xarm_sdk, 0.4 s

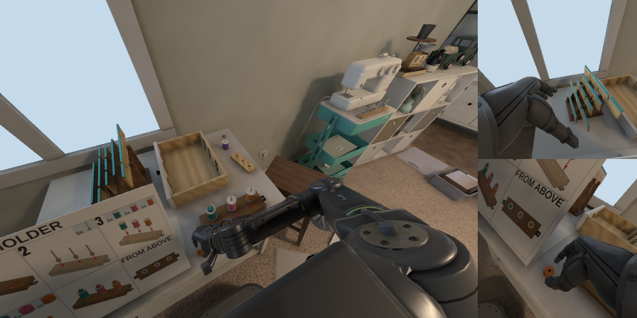R 316 9 30, -11 29 -95, 94 35 -1, 18, tips 13 18 104, 13 60 105, 6 37 62, -8 33 55, -18 33 50. L 490 344 371, 15 -48 -87, -96 -29 0, 81, tips 13 10 103, 18 -89 104, 3 -90 105, -11 -90 102, -24 -88 86. Base. Head -26 46. Camera 125 -34 603, 63 -31 -72, -44 -90 0
right.set_servo_cartesian([315.8, 9.3, 29.8, -179.7, -17.8, 110.4])
right.set_gripper_position(188)
right.move_thumb(12.5, 18.1, 104.5)
right.move_index(13.1, 60.2, 105.4)
right.move_middle(5.7, 36.8, 61.9)
right.move_ring(-7.9, 33.4, 54.9)
right.move_little(-17.8, 32.7, 49.8)
left.set_servo_cartesian([489.9, 344.1, 370.6, 179.9, -30.0, -72.8])
left.set_gripper_position(850)
left.move_thumb(12.6, 10.3, 103.3)
left.move_index(17.7, -89.0, 104.3)
left.move_middle(3.3, -89.5, 105.2)
left.move_ring(-10.5, -90.1, 102.1)
left.move_little(-23.6, -87.9, 85.7)
base.move(0.0, 0.0, 0.0)
head.move(-25.9, 45.7)

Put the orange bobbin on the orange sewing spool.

right.set_servo_cartesian([313.9, 13.9, 14.9, -180.0, -18.1, 110.1])
right.set_gripper_position(184)
right.move_thumb(12.7, 17.8, 104.5)
right.move_middle(5.7, 36.8, 62.0)
right.move_ring(-7.9, 33.5, 54.2)
right.move_little(-17.3, 32.6, 49.7)
left.set_servo_cartesian([489.9, 344.1, 370.7, 179.9, -30.0, -72.8])
left.move_index(17.8, -89.0, 104.3)
left.move_middle(3.3, -89.5, 105.3)
base.move(0.0, -0.1, 0.0)
head.move(-26.1, 45.7)
